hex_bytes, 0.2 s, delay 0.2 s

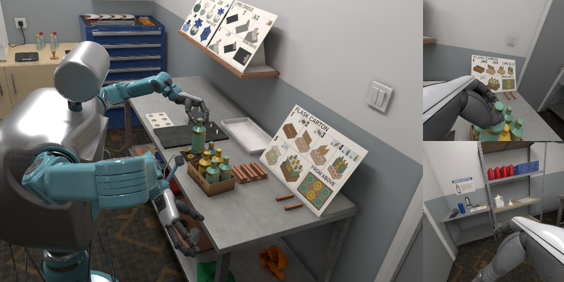R 17 651 668, 78 61 -9, -11 0 -99, 96, tips 15 -12 123, 21 106 124, 4 106 125. L 4 617 1238, 33 61 -72, -91 1 -41, 15, tips 15 -31 125, 21 -61 125, 4 -61 125. Base. Camera 872, 4 49 87, 100 -8 0

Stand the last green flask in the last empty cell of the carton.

800800800800800800000800800800800800800800800800800800800800800800FE3800800800800800800800800800800800800
